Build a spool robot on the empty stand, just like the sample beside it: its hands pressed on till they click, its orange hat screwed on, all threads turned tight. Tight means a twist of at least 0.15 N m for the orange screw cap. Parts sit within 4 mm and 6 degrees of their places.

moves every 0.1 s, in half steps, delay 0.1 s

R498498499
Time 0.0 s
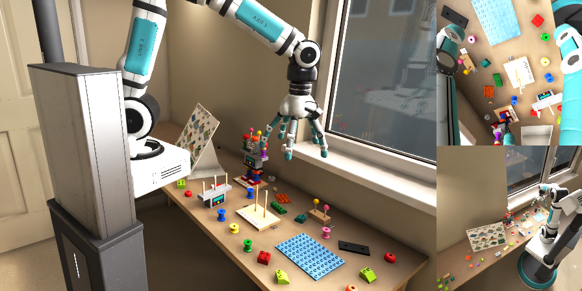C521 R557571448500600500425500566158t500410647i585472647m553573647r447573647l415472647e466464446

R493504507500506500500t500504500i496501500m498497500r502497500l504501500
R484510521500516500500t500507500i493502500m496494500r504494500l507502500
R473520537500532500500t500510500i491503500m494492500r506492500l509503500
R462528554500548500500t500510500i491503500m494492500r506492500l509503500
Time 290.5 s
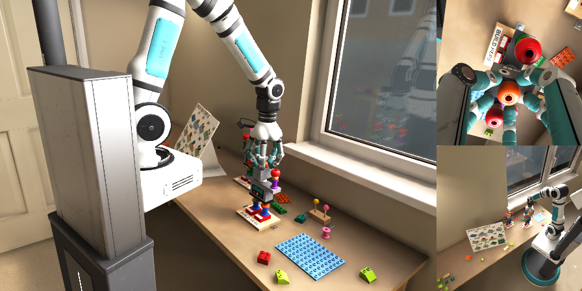C521 R542599478499600500600501505039t500472646i526492647m516521646r484522647l473491646e478465442

R499502497t500502500i499500500m499500500r500499500l502501500
R499502497t500506498i492503497m495494497r505493497l508503497
R499500497500494500500t500506497i490504495m494492495r506491495l510503495
R498500499500484500500t500505498i491503496m495493496r506492496l509503496
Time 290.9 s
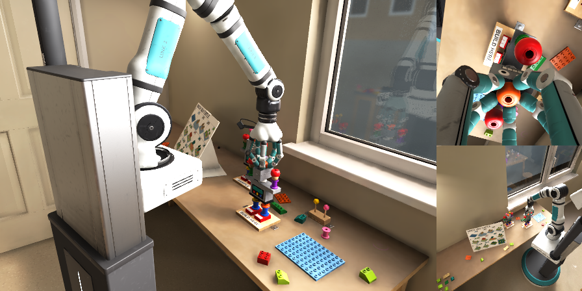C521 R542599478500600500600501506027t500477645i520493645m512517644r488517645l479493645e478465443

R498500499501472498500t500503499i494502497m497496498r504495498l506502498
R499500497501460498500t500501500i496501499m499498500r502497499l503502499
R499500497500446500500t500500501i498500499m500499500r501499499l501501499
R499500497500434500500t500499501i499500500m501500501r501500500l500501500
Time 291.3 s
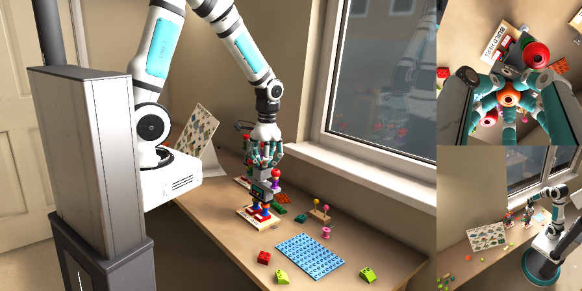C521 R542599478500600500595500530027t500478645i520494645m512517644r488517645l479493645e478465442

R501500498500424500500t500499500i500499500m501501500r500501500l499501500
R501500498500420500500t500498501m501501501l499500501
R499502497500420500500i500499501r499501501l498500501
R499500497500422500500m501501501
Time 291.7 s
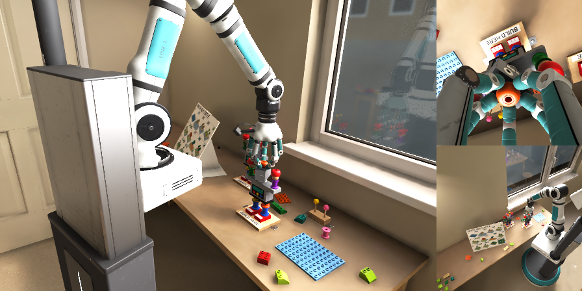C521 R542599478500600500564500577029t500477645i521493645m513518645r487518645l477493645e478465443

R499500497500426500500t500498501i500499500m501502501r499502501l499499501
R500502500500434500500t500499501i500501500m501500501r500500501
R500502500500448500500
R501502498500462500500t500499500i502500500m502502500r499502500
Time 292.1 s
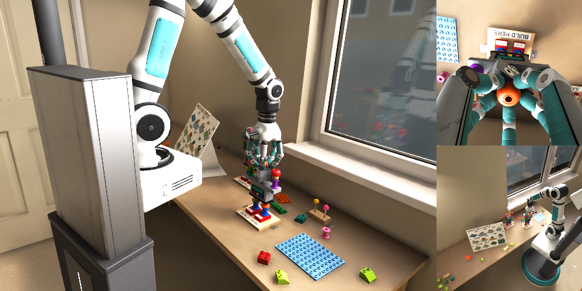C521 R542599478500600500517500599030t500476646i522493646m513518646r487518646l477493646e478465443

R499502497500476500500
R499502497502486501500
Rt500499501
Rm500501501
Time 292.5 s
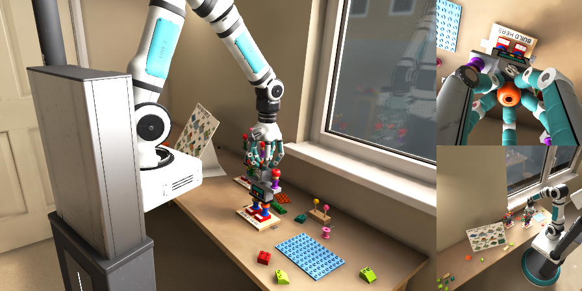C521 R542599478500600500500500600033t500476646i523493646m515520646r486520646l477492646e478465442

Ri499500500m499499500r500499500l500501500
Rt500499500m499500500
R500502500500500500500r500500501
R500502500500492500500i500499500
R501502498500484500500m501500500l499500500
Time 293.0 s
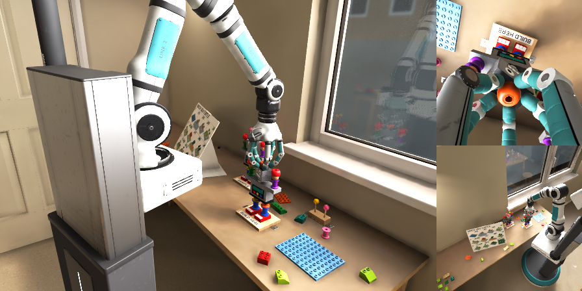C521 R542599478500600500499500600032t500476646i523493646m514520646r486519646l477492646e478465443

R499502497500476500500i501500500
R499502497500470500500i501500500
R498502499500470500500
R498502499500472500500
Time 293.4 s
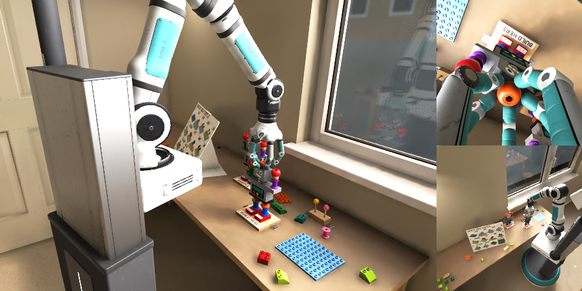C521 R542599478500600500479500598032t500476646i523492646m515519646r487519646l477492646e478465443

R499502497500478500500r499501500
R501502498500484500500i499500500m499500500l501500500
Rr499500500
Rt500501500i498501499m498498500r501499500l502501500
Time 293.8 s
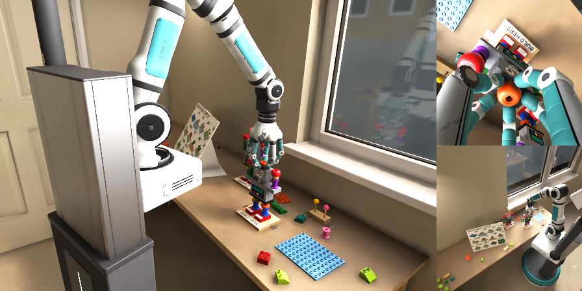C521 R542599478500600500465500594032t500476646i523492646m515520646r486519646l477492646e478465443

Ri498501499
hold
Rt500498501i501500501m501502501r499502501l498499501
R498498499i502499501m502503501r498503501
R498496499t500497501i503499501m503504501r497503501l496499501
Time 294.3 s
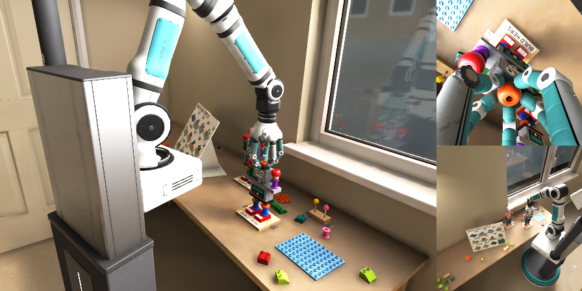C521 R542599478500600500465500594030t500476646i522493646m513518646r487518646l478493646e478465443

R499496497t500497501r497503501l496499501
R501494498t500498500i502499500
hold
R498496499500496500500r500501500
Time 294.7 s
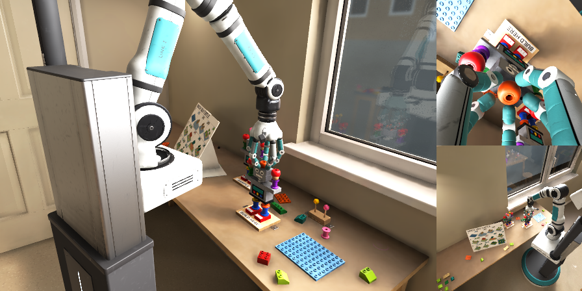C521 R542598478500600500465500594038t500473647i525492647m516522647r484522647l474492647e478465442

R499498497500476500500
R499498497500452500500
R501500498502426501500
R498500499502406501500
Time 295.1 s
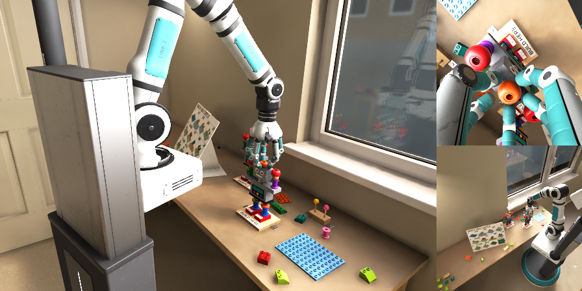C521 R542598478500600500442500582039t500473646i526491647m516522647r484522647l474492647e477465442

R498498499500396500500
R499498497501394498500
R499498497501400498500
R499500497500408500500
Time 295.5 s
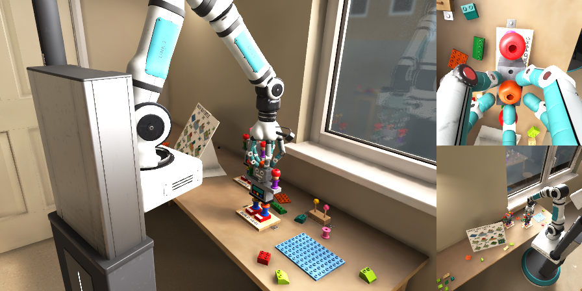C521 R542598478500600500402500518039t500473646i526491647m516522647r484522647l474492647e477465442

R500500500500438500500
R500498500500476500500
hold
R499498497
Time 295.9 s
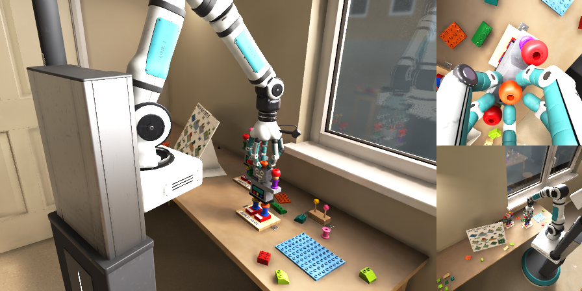C521 R542598478500600500402500481039t500473646i526491647m516522647r484522647l474492647e478465442

Rt500501500i499500500m499499500r501499500l502500500
Rt500504500i496502500m497496500r503496500l505501500
hold
R498500499t500504500i495502500m497496500r503495500l506502500
Rt500504500i495501500m497496500r503495500l506502500
Rt500504500i495501500m500499500r503495500l506502500
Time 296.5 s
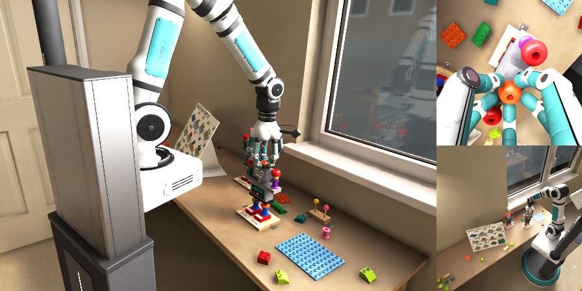C521 R542598478500600500402500481031t500476646i523493647m514519647r486519647l478493647e477465442

Rt500505500i500500499r501499499l501501499
Rt500507497i488504494m492490494r507490494l512504494
Rt500516490i476508484m484478484r515480484l524508483
Rt500517489i473509483m483477482r516477482l527508482
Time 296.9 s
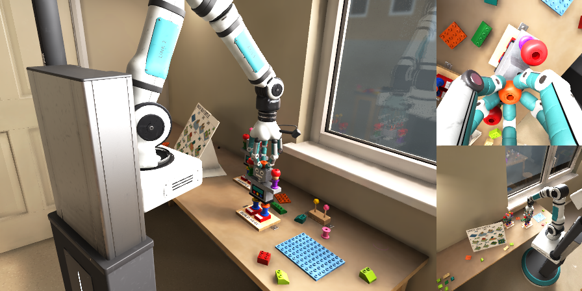C521 R542598478500600500402500482025t500480647i520494647m513517647r488516647l482494647e477465442

Rm484478483r516479483l525508483
Ri475508484
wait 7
R501498498500518500500
R501498498500540500500
R499496497500558500500
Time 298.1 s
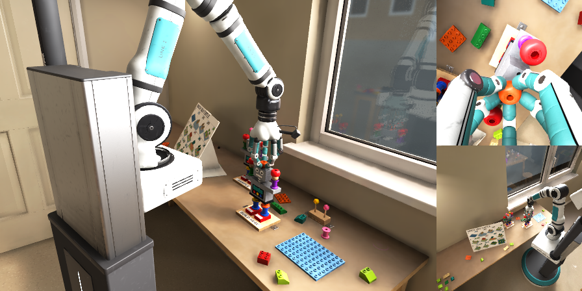C521 R542598478500600500401500487024t500481646i519493646m512517646r489516646l482494646e478465442

R499496497500570500500i475510484r515479484
R498496499500560500500t500517490i474510483m483477482r516478483l526508483
R498496499500540500500t500520488i471511480m481474479r518476480l529509480
R499498497500528500500
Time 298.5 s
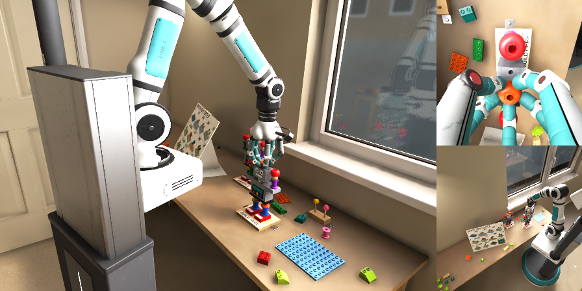C521 R542598478500600500406500535023t500481646i519493646m512517646r489516646l482494646e478465442

R499498497500526500500
R498498499500526500500
R499498497500492500500t500516490i476510484m484478483r515480484l524508484
hold
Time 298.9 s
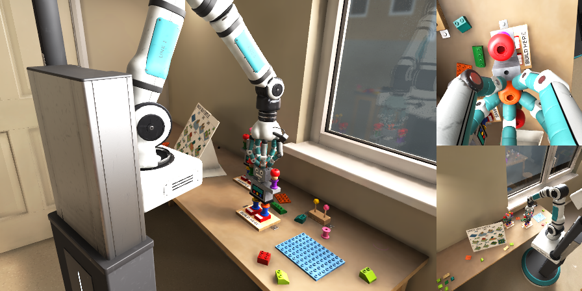C521 R542598478499600500414500550023t500481646i519493646m512517646r489515646l483494646e478465442

hold
hold
hold
R498498499500514500500
R498496499500528500500
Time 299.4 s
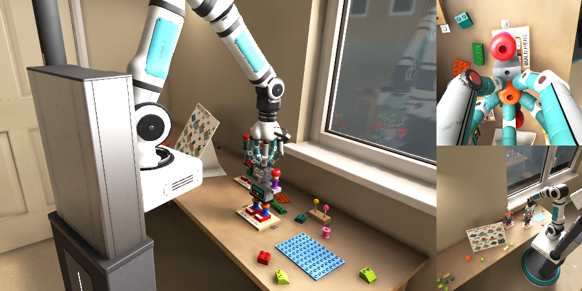C521 R542598478499600500411500545023t500481645i520494646m512517646r489515646l482494646e478465442

R499496497500536500500
R499496497500540500500
R499496497500542500500
R499498497500542500500
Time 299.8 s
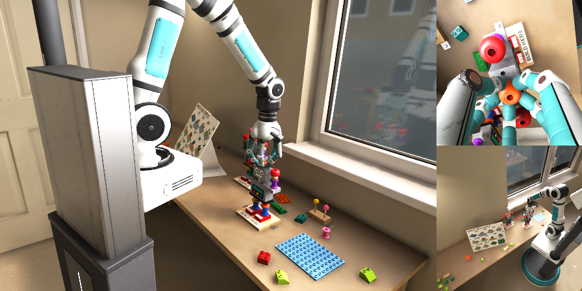C521 R542598478499600500427500568023t500481645i520494646m512517646r489516646l482494646e478465442

R498498499500542500500
R498498499500542500500
R499498497500540500500
R499498497500540500500
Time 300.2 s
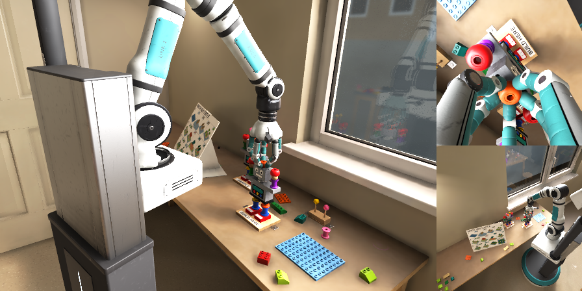C521 R542598478499600500452500588023t500481645i520494646m512517646r489516646l482494646e478465442

R499498497500542500500
R498498499500542500500
R498498499500542500500
R499496497500542500500
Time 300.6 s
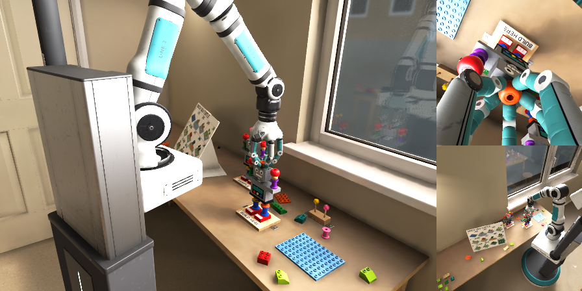C521 R542598478499600500482500598023t500481645i520494646m512517646r489516646l482494646e478465442

R499496497500542500500
R498498499500542500500
R498498499500540500500i476511484
R499498497500540500500
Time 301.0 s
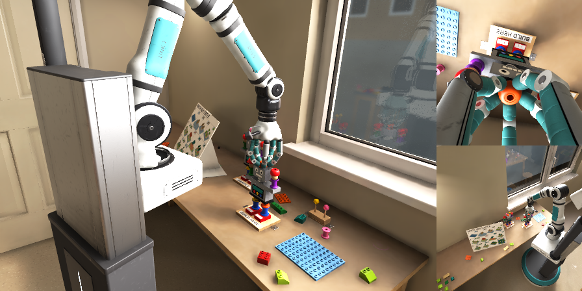C521 R542598478500600500514500599023t500481645i520494646m512517646r489516646l482494646e477465442

R499498497500542500500
R498498499500542500500
R498498499502542501500
R498498499502542501500
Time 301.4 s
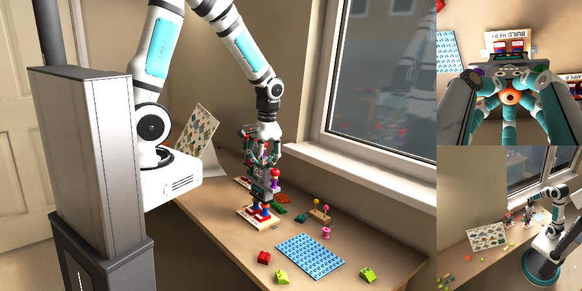C521 R541598478500600500544500590023t500481645i520494646m512517646r489516646l482494646e477465442

R499498497500542500500
R499498497500542500500
R498498499500542500500
R498498499500542500500t501518489i473513481m482475480r517477482l527507482
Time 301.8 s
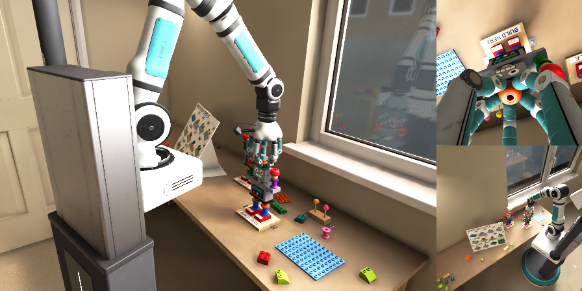C521 R542598478500600501570500571023t500481645i520493646m512516646r490516646l482495646e477465442

R498498499500542500500t501521487i470514478m480473477r518474479l530508479
R498498499500542500500t501523485i467515474m478471473r519472475l533508475
R498498499500542500500t501523485i467516474l533507476
R498498499500542500500t501523485m476472474r518471476
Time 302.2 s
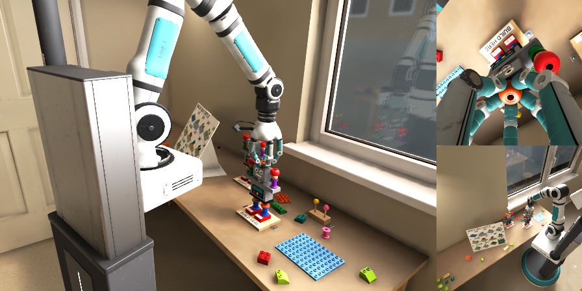C521 R541598478500600500589500546023t500481645i519492646m514515646r491516646l483496646e477465442

R498498499500542500500t501522485i468518474r517471476l532505476
R498498499501540498500
R500498500501532498500t501522485i468519474m475474474r515470476l532504477
R498498499500496500500
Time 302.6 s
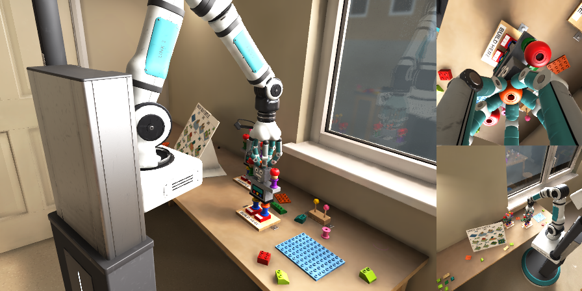C521 R541598478501600500598499521023t500481645i519491646m515515646r493517645l483497645e477465442

Rt501522486i469521474m473475474l533501478
hold
Rt501522486m474473473r515470476l533502477
hold
Rt501518489i472516479m479477479r514476482l527504482
Rt500507496i489507494m491491494r505489494l511501494
R499498497t500499500i500500501m500500501r500500501l500500501
Ri501500500m500501500r499500500l500499500
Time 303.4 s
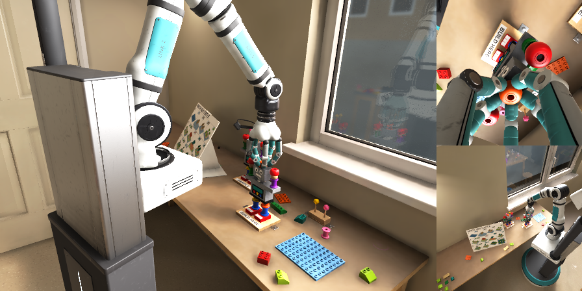C521 R541598478501600500597499523023t500481645i519492646m514515646r492517646l483496646e477465442

Rr500500499l500499500
Rt500500499i500501499m500501499r500500499l500499499
Rt500498499i502500499m501502499r499501499l498499499
R500498500t500493500i506499499m503506499r494505499l493496499
Rt500490501i508499499m503507499r492507499l489495499
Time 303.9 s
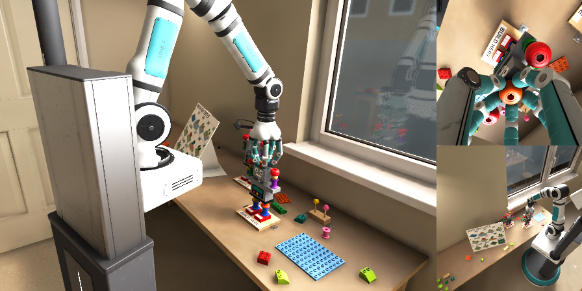C521 R541598478501600500597499523029t500479645i522491647m516518647r490519646l480495646e477465442

Rt500493501i506500500m501505500r493505500l492496500
R499498497t500498501i502501501m499502501r497500501l499499501
R499482497500496500500t500503501i498502501m497498501r500498501
R501462498500492500500i497501501
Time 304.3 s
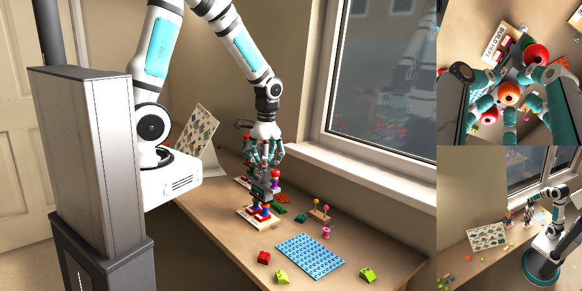C521 R541598478501600500597499523044t500470646i528490646m518524646r483524646l472491646e477465442

R516450498500480500500t500501500i497501499m498497499l502500499
R538452497500466500500t500508496i487504494m492489494r508490495l513504494
R560480497500452500500t500501500i499500500m500499500r501499500l501500500
R576516498499442502500t500503499i496501499m498497499r502497499l504501499
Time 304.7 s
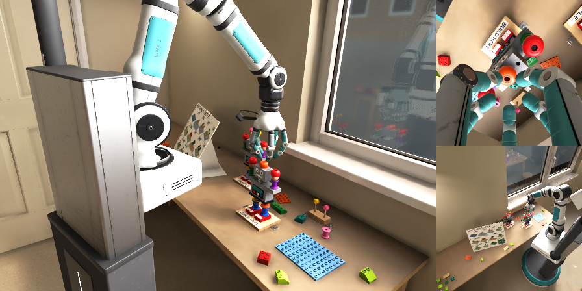C521 R545589478501600500593499537035t500474646i523492645m514519645r485521646l477492645e474464440

R580542499499436502500t500507497i491503496m494492496r506492496l509503496
R576552498500432500500t500498501i503499502m502503502r498502502l496499502
R567556497501428498500
R564558497501428498500
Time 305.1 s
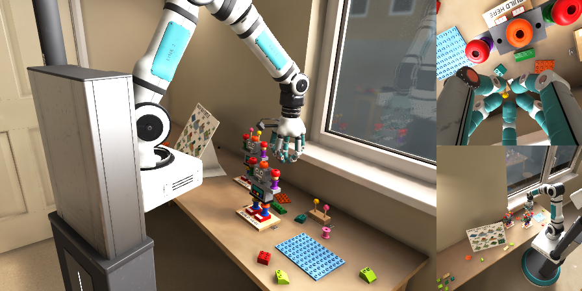C521 R562596478499600500565500576021t500480644i516495643m510513643r489515643l484495643e490470445

R564560497499430497500t500498501i504499501r498503501
R564560497499430497500
R566562499501434498500
R566564499500440500500
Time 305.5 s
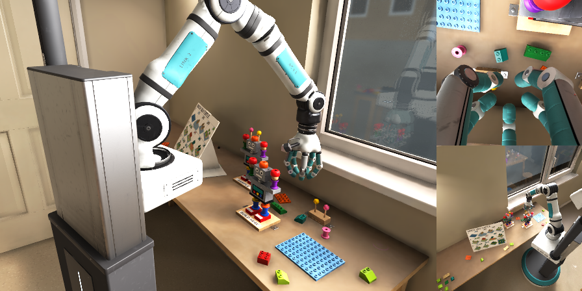C521 R577609477500600500517500599035t500474646i524492647m515520647r485521647l475492647e505480449

R557554497500454500500
R542540499501470498500
R523520498499484497500
R507506497499494497500
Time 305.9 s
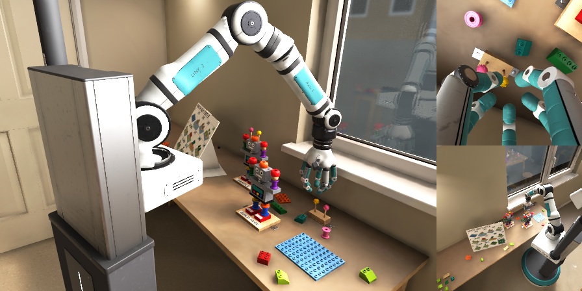C521 R589622477499600500482500598036t500474647i524492646m515520647r485521647l475492647e518491452

hold
hold
hold
hold
